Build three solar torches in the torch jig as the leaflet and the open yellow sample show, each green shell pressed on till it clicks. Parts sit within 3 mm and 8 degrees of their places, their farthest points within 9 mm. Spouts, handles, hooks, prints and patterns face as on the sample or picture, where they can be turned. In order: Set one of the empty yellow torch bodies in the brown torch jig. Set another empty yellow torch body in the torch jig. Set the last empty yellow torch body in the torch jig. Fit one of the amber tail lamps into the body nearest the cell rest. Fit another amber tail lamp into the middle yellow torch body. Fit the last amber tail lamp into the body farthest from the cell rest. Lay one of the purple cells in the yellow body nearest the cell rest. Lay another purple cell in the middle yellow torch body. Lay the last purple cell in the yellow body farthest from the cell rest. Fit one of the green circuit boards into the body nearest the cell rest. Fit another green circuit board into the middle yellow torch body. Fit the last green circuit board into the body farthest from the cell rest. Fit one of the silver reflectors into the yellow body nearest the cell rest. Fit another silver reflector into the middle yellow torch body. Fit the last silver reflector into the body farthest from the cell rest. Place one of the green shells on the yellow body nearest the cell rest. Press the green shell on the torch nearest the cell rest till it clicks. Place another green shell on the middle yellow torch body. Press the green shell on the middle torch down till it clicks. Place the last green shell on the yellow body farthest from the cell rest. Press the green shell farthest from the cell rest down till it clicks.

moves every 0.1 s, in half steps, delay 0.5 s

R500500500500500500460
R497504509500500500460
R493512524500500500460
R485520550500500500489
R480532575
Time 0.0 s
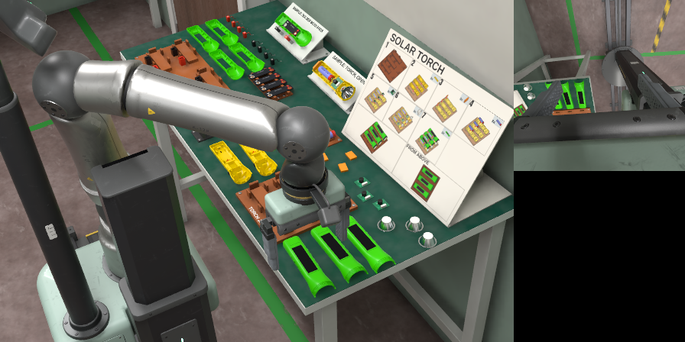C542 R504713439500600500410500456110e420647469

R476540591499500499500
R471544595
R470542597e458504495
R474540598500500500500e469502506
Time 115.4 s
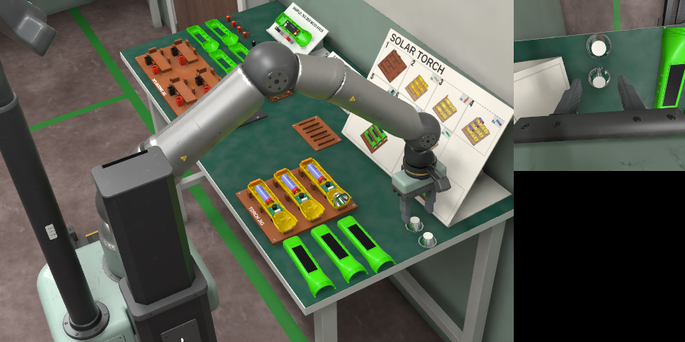C542 R567793533502600497411500455052e494682522

R500512500
R500524503
R500532503
R500532500
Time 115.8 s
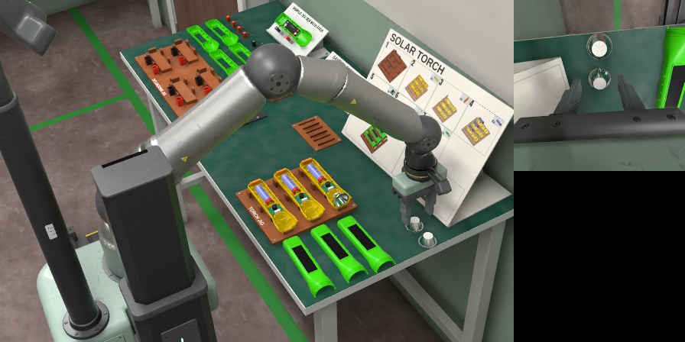C542 R567794533502600498411500455052e494682522

R500526500
R500516500
R500508500
R500506500
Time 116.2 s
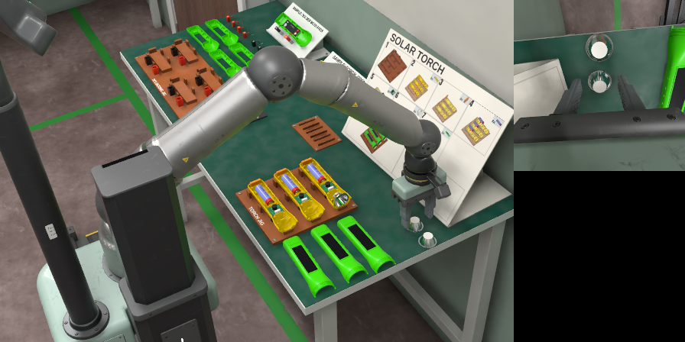C542 R567797533502600497411500455052e495684522

hold
R500502500500500500485
hold
hold
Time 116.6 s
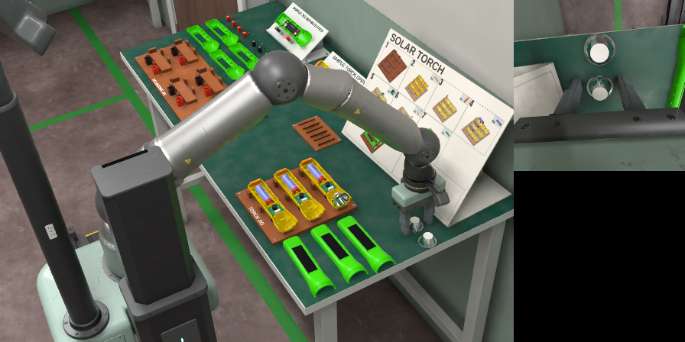C542 R567802533502600497411500455052e497687522

hold
hold
hold
R500486500
R500466500
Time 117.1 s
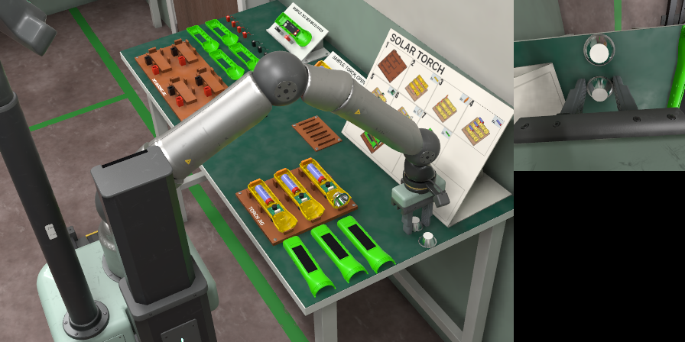C542 R567802533501600497411500455039e497687522

R494440503
R482426507503500500500
R452442518507500504500
R425468528510500507500
R410488535513500507500
R403498539514500508500
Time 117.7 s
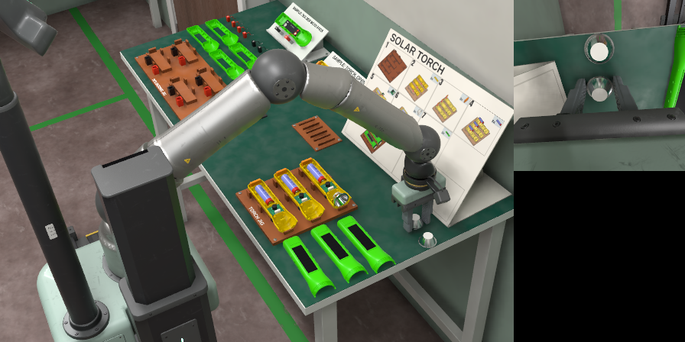C542 R567799533501600497411500455039e496685522

R401502538514500508500
R400504539514500508500
R399502541514500508500
R400502539514500508500
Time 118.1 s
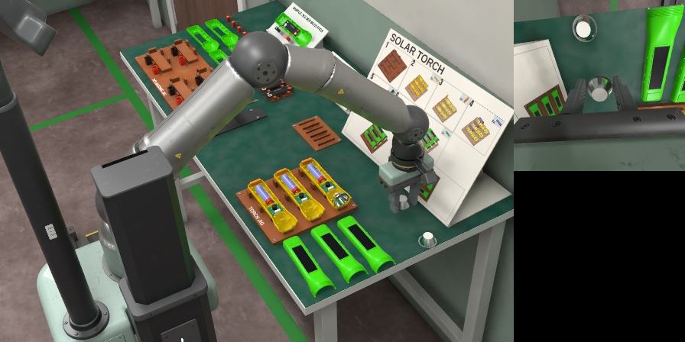C542 R557787537499600502411500455039e487674520

R403502537514500508500
R410502535513498507500
R421502532511498506500
R434502525511500506500
